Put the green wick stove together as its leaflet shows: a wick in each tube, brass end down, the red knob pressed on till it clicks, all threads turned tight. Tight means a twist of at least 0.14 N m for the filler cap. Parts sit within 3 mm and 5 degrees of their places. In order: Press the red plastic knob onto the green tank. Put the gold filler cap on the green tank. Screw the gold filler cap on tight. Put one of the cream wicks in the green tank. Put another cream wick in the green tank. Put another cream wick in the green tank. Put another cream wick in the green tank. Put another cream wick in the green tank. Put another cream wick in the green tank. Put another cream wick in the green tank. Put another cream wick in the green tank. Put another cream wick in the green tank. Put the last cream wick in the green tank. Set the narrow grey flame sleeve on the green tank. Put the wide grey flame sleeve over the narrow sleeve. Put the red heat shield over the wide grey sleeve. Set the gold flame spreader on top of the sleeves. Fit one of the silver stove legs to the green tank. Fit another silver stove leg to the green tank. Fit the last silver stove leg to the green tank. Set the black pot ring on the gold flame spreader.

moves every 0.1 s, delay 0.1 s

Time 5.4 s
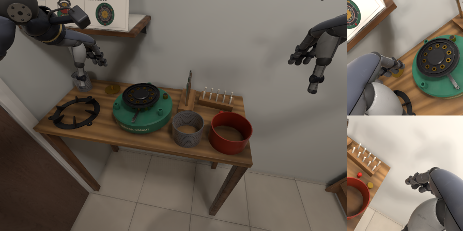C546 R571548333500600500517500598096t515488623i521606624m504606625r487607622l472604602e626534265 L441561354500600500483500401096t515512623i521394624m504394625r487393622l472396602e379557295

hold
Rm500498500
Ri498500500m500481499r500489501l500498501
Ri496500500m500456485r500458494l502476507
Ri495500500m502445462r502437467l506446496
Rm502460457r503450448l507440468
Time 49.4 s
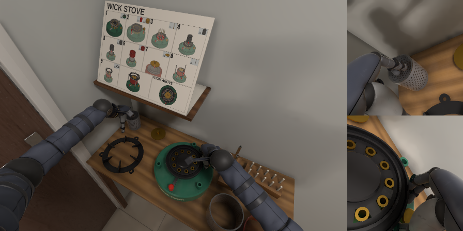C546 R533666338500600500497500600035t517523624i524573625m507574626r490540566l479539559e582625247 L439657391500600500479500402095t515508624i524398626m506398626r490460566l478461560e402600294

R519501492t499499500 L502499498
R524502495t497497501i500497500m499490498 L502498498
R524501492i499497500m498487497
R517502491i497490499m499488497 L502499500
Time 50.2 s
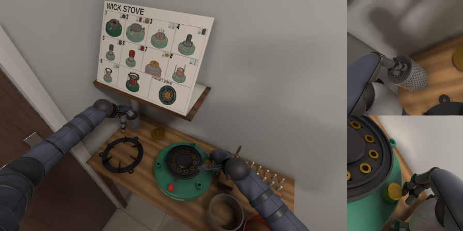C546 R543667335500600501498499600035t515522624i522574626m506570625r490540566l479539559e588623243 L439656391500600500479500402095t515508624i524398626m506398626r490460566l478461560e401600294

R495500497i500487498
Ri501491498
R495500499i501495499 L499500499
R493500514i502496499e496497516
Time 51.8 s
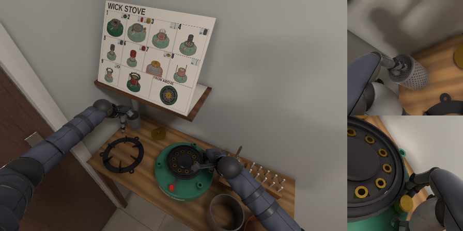C546 R540666336500600501496499600041t516522625i527582626m507576626r490540566l479539559e587624244 L439657390500600500479500402095t515508624i524398626m506398626r490460566l478461560e402600294

R512503530i496489499m499485496 L503499499
R497501529i497488498m500496499e489496528
R484499511t499500500i499498500m500503501
R476500501500500500500i500502500m500505502 L497501500
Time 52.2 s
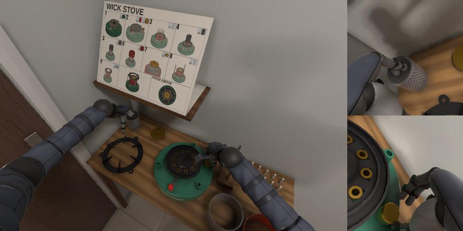C546 R539667344500600500497500600034t510519624i523569625m506568624r490540566l479539559e583622252 L439657391500600500479500402095t515508624i524398626m506398626r490460566l478461560e401600294

R473499503t506504500
R478499489t514506501 L497500499
R487499467t519510501
R502499470t516512500
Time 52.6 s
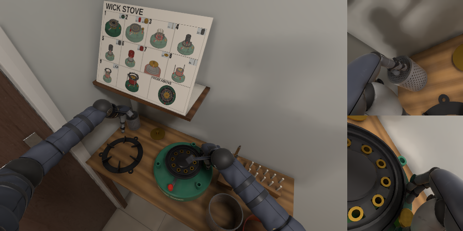C546 R532667338500600500496500600035t515521625i523572625m506572626r490540566l479539559e581625249 L438657390500600500479500402095t515508624i524398626m506398626r490460566l478461560e401600294

R516500489t502502500
R523502496t498498500i501497500m499491498 L503498500
R527501494t495497500m498488497
R522502508t497498500m499486497 L503498499
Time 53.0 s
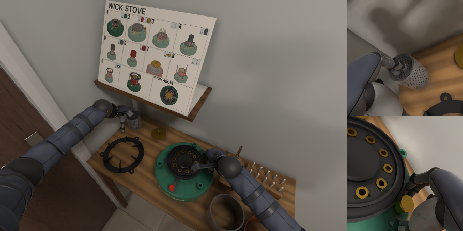C546 R540666336500600501496499600040t516523624i527582626m506575626r490540566l479539559e587624245 L439657391500600500479500402095t515508624i524398626m506398626r490460566l478461560e402600294

R511503529i496489499m499487496 L503498499
R495500529i497489499m500497499
R483499511i499498500m500503501 L499501501
R476499501i500501500 L497501500
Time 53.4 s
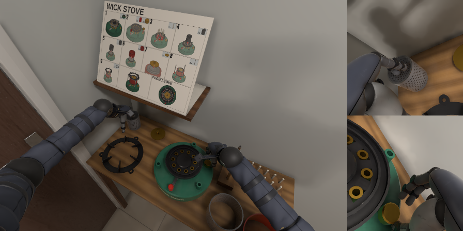C546 R539667344500600499497501600035t509518624i523569625m506568624r490540566l479539559e583623252 L439656391500600500479500402095t515508624i524398626m506398626r490460566l478461560e401600294

R474499503t507504500m500503501e486501509
R478499489t514506501 L498500499
R487499467t520510501
R501499469t518513500
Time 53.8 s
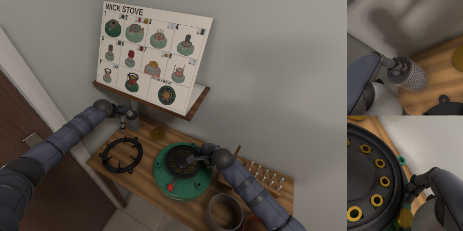C546 R533667337500600500497500600037t517523624i523573625m506577626r490540566l479539559e582624249 L439657390500600500479500402095t515508624i524398626m506398626r490460566l478461560e401600294

R515500489t503502500
R523501496t497498500i501498500m499491498 L503498499
R527501493i501499500m499488498
R520502496499496499500t497498500m499486497
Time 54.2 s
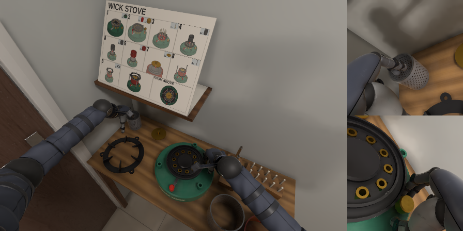C546 R539666336499600501496499600042t516523624i527581626m507579627r490540566l479539559e588623244 L439657390500600500479500402095t515508624i524398626m506398626r490460566l478461560e402600294

R506502502499488499500i497489499m499487497 L503498499
R495502507500483499500i496484499m499492498
R489502510500481500500i497484498m500499500
R488501508499486500500i498486498m501503501 L497501499
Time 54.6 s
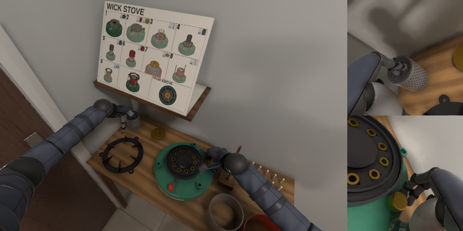C546 R538667339500600500475500597032t515522624i523573626m505566624r490540566l479539559e591620250 L439656391500600500479500402095t515508624i524398626m506398626r490460566l478461560e401600294

Ri499490498m501504501
R498500500500498500500m501503501
Ri500498499m500503500
Rt500501500i501498500m500499500
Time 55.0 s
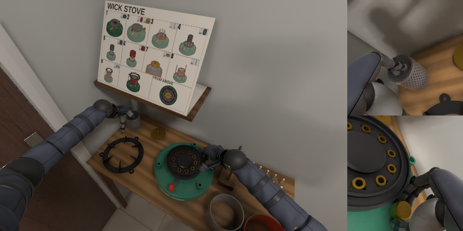C546 R537667340500600500469500595031t515522624i523566624m507571625r490540566l479539559e591619252 L439657391500600500479500402095t515508624i524398626m506398626r490460566l478461560e401600294

Rt500505500i501502501m500495500
Ri501503501m500496500
Rt500502500m500496500 L500499500
Rt500502500i500499500m500499500
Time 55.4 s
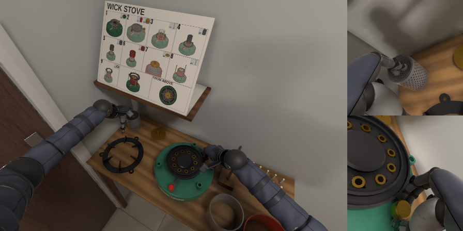C546 R537667340500600500469500595028t515524625i524569625m506567625r490540566l479539559e591619252 L439657391500600500479500402095t515508624i524398626m506398626r490460566l478461560e401600294

Rt501513497i499493499m500494498r500501499l500501499
Rt502524493i498488497m499489496r500500497l500501498
Rt503530489i498486496m499486494l501500497
Rr500500497l501500497
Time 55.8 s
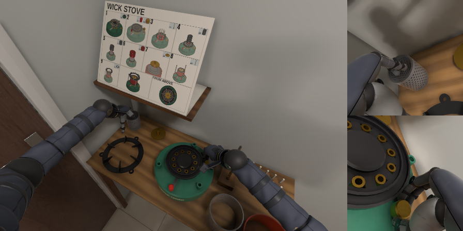C546 R537667340500600500469500595024t515527624i523566625m506566625r490540563l479539557e591619252 L439657391500600500479500402095t515508624i524398626m506398626r490460566l478461560e401600294

R500499500t503526491m500488495r500500497
Rt503529490i499486496m500486495r500500497l500500498
Rr500500497l500500498
Rt503524492i498489497m499488496l500501498
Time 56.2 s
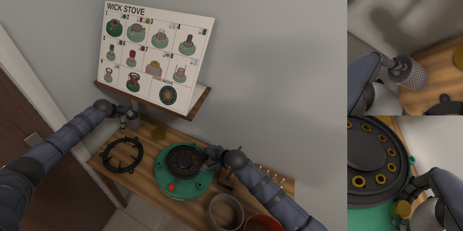C546 R537667340500600500469500595023t515527624i524565625m507565625r490540560l479539554e591619252 L439657391500600500479500402095t515508624i524398626m506398626r490460566l478461560e401600294

Rt502521493i498491497m499490496r500501497l500501498
Rt502521494l500501498
R500499500500503500500t503522493
R500499500500513500500t503521494r499501499l500501499
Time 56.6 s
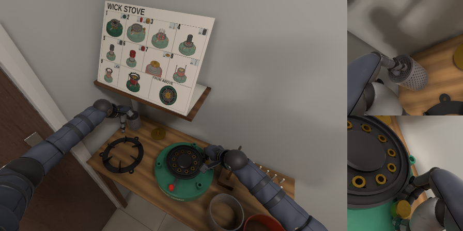C546 R537667340500600500471500596024t515527624i524566625m506566625r491541557l479541552e591620251 L439657391500600500479500402095t515508624i524398626m506398626r490460566l478461560e401600294

R500500500500521500500t503523492i498490497m500489495
R500500500500525500500t505527491i498488497m500487495r500501499
R500499500500526500500t507529489i498487496m499485493r500502499e476511496
R501499500500526500500t508529489
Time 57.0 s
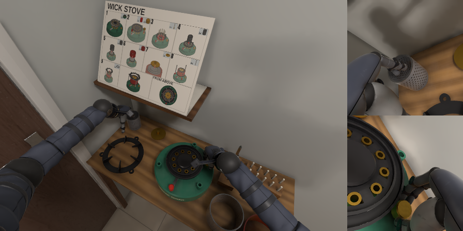C546 R537667340500600500508500600023t511527624i524564625m507567625r490543556l478541551e582624249 L439657391500600500479500402095t515508624i524398626m506398626r490460566l478461560e401600294

R502500500500523499500m499484493
R501499500500513499500t510529489
hold
R501499500500501500500
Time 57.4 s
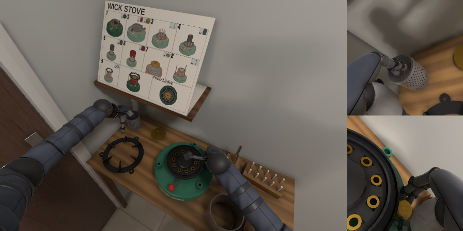C546 R537667340500600500524500597022t510528624i525564625m507566625r490543556l478541551e576627248 L439657391500600500479500402095t515508624i524398626m506398626r490460566l478461560e401600294

Rt512529489
R501499500500503500500
R501499500500508500500
R501499500500512500500t513529489e493500505
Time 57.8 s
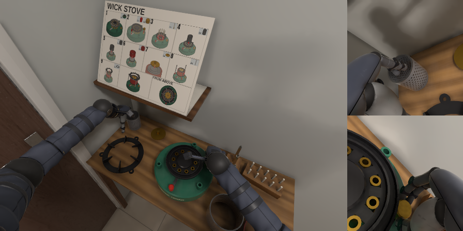C546 R537667340500600500531500595022t511528624i525564625m507566625r490543556l478541551e574627248 L439657391500600500479500402095t515508624i524398626m506398626r490460566l478461560e401600294

R500499500500509500500
hold
hold
Rt514529489i497488496m498484493
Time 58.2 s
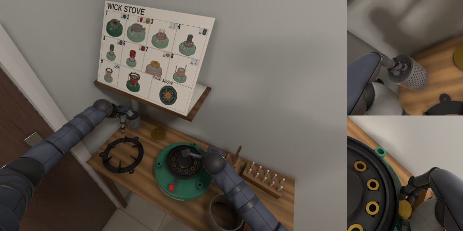C546 R537667340500600500535500594022t511528624i525564625m507566625r490543556l478541551e573627249 L439657391500600500479500402095t515508624i524398626m506398626r490460566l478461560e401600294

hold
R500499500500506500500 L500500500
R501499500500512500500t515530489
R500499500500511500500
R500499500
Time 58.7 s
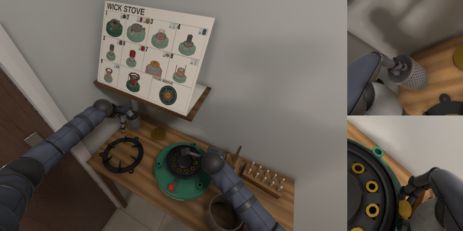C546 R537667340500600500544500590022t512528624i525564625m506566625r490543556l478541551e570627250 L439657391500600500479500402095t515508624i524398626m506398626r490460566l478461560e401600294

R501499500499503499500
hold
R500499500500501500500
Rt514530488i496487495m500485494
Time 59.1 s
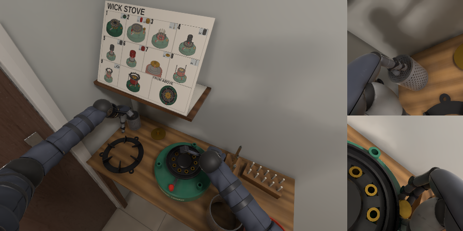C546 R537667340500600500546500589022t513527624i525564625m506566625r490543556l478541551e569627250 L439657391500600500479500402095t515508624i524398626m506398626r490460566l478461560e401600294

Rt513528490i497488496m500486495
Rt506513497i498495499m500494498
Rt499500500i501500500m499500500
Rt500498500i500502500m500501500
Rt500498500i500503500m500503500
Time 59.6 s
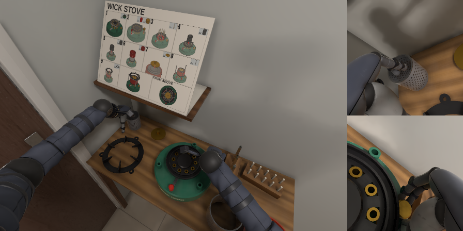C546 R537667340500600500546500589025t513525624i525565625m505567625r490543556l478541551e569627250 L439657391500600500479500402095t515508624i524398626m506398626r490460566l478461560e401600294

Rt501497500i500504500m500504500
Rt501496500i500505500m500505500r500499502l500499502
Rt502497500i499503500m500502500r500500504l500498505
Rt501499500i499502500r500499504l500499504
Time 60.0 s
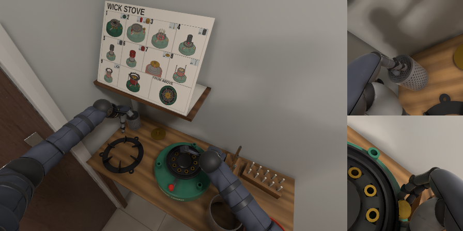C546 R537667340500600500547500588035t514521624i525571625m506572625r490542558l478540553e569627250 L439657391500600500479500402095t515508624i524398626m506398626r490460566l478461560e401600294

R500500499500493500500r500498506
R501500499500481500500l500500502
R502501500500468500500m501500500r500499504e538491499
R502501500500458500500t501501500
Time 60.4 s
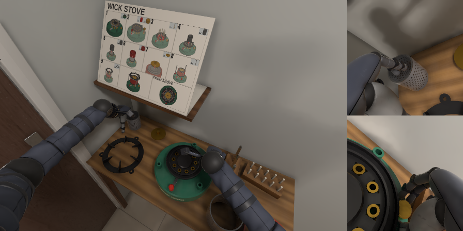C546 R537667340500600500530500596035t514521624i524571625m506572625r490540564l478540556e578626250 L439657391500600500479500402095t515508624i524398626m506398626r490460566l478461560e401600294

R502500499500458501500r500500502l501500502
R501499499500463501500
R501499500500476501500
R500499500500490501500l500500501
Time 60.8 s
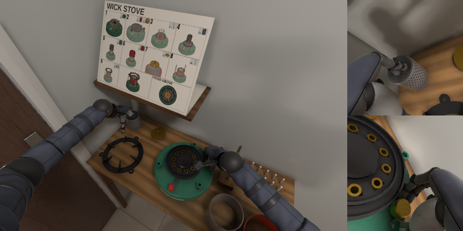C546 R537667340501600500474500597034t515522624i524571625m507572625r490540566l479540558e592619252 L439656391500600500479500402095t515508624i524398626m506398626r490460566l478461560e401600294

hold
R500500499500499500500
hold
hold
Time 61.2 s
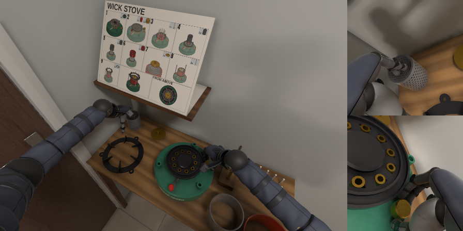C546 R537667340500600500469500595034t515522624i524571625m507572625r490540566l478540559e593618252 L439656391500600500479500402095t515508624i524398626m506398626r490460566l478461560e401600294

Rt500502500i500499500m500498500
Rt500505500i500496500m500495500
hold
Rt500505500i500496500m500495500
Rt500501500i499500500m499500500
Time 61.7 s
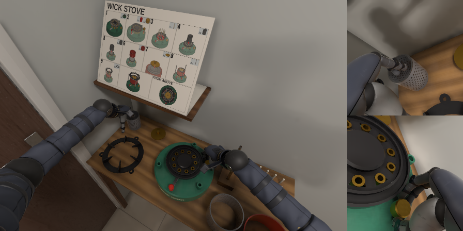C546 R537667340500600500470500595027t515526625i524568625m507568626r490540566l478540559e593618252 L439656391500600500479500402095t515508624i524398626m506398626r490460566l478461560e401600294

Rt500508498i499496499m499496498r500500499
Rt501519494i499491498m499490496r500500497l501500498
Rt502527490i498486496m500486494
Rt502519494i499490497m500490496r500500497l501500497
Rr500500497
Rm500491497r500500497l500500498
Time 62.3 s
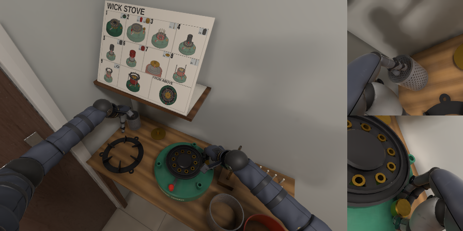C546 R537667340500600500470500595023t515528624i524567625m506567625r490540563l479540556e593618252 L439656391500600500479500402095t515508624i524398626m506398626r490460566l478461560e401600294

Rt501518494r500500497l500500498
hold
Rr500501497l500501498
R500500500500506500500
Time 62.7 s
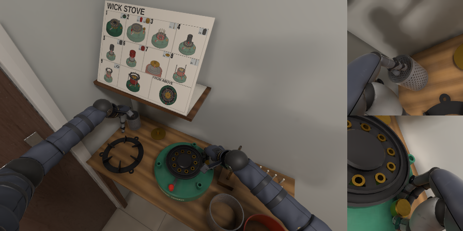C546 R537667340500600500470500595023t515528624i524567625m506567625r490540559l479540554e593618252 L439656391500600500479500402095t515508624i524398626m506398626r490460566l478461560e401600294

R500500500500513500500r500501498l500501498
R500499500500518500500
R501499500500519500500t503521493i498490497m500490496r499501499l500501498
R501499500500514500500t505524492i497489497m499488495r499501499
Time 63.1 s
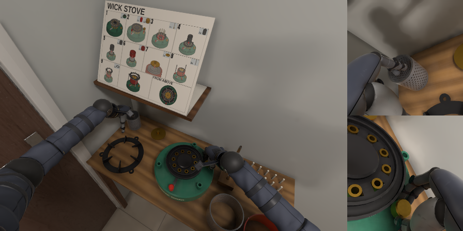C546 R537667340499600500492500600023t511529623i525566625m507567625r490541557l478541552e587622250 L439657391500600500479500402095t515508624i524398626m506398626r490460566l478461560e401600294

Rt508526490i497488496m499486494
Rt509527490m499485494r500501499
Rt510527490
R502499501500501499500t511526490
R502499501500506499500
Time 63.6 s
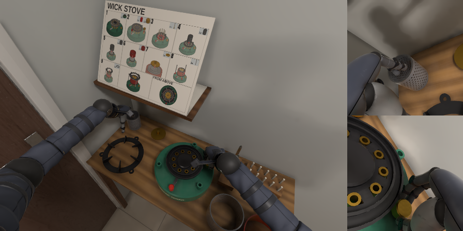C546 R537667340499600500497500600022t510529623i524566624m506567625r490543556l478542551e585623249 L439656391500600500479500402095t515508624i524398626m506398626r490460566l478461560e401600294

R502499500500514499500
R502499500500518500500
R501499500500519500500t512527490i497487496e482506501
R499499500500514500500t512527490i497486496m499489495
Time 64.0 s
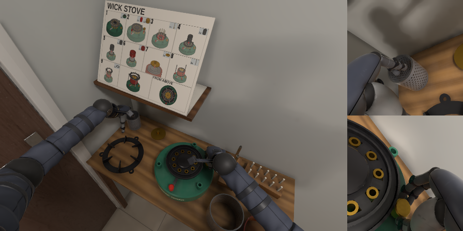C546 R537667340500600500516500599021t511529623i524567625m506565624r490543556l478542551e579625249 L439656391500600500479500402095t515508624i524398626m506398626r490460566l478461560e401600294

hold
R499499500500502500500
hold
Rt513524491i497486496m500491497
Rt506511498i499494499m500496499
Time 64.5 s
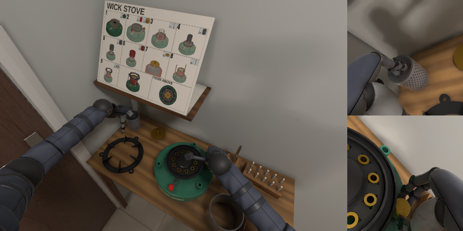C546 R537667340500600500524500597021t510529623i525567625m505564624r490543556l478542551e577626249 L439656391500600500479500402095t515508624i524398626m506398626r490460566l478461560e401600294

Rt500499500i500501500m500501500
Rt500498500i500502500m500502500
Rt501497500i500503500m500503500
Rt501497500i500504500m500503500
Rt503492500i500506500m500507500r500498502l500499501
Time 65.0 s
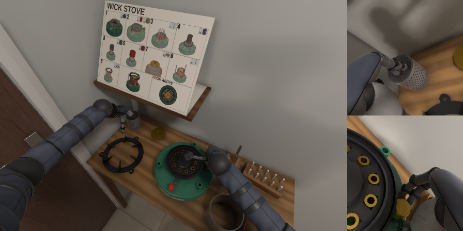C546 R537667340500600500525500597028t510525623i525571625m505568624r490543556l478542551e577626249 L439656391500600500479500402095t515508624i524398626m506398626r490460566l478461560e401600294

R500500500t504493500i499503500r500498506l500498505
Rt504496501m501504501r500500505l500499504
Rr500500503l500500504
Rr500500502l501499504
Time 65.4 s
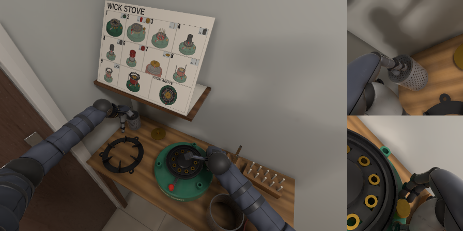C546 R537667340500600500525500597039t514519624i524574625m506574625r490541561l478540555e577626249 L439656391500600500479500402095t515508624i524398626m506398626r490460566l478461560e401600294

R500497500m500501500r500500502
R500493500r500500502l501499503
R500490500i500501500r500500502
R500489500r500500502
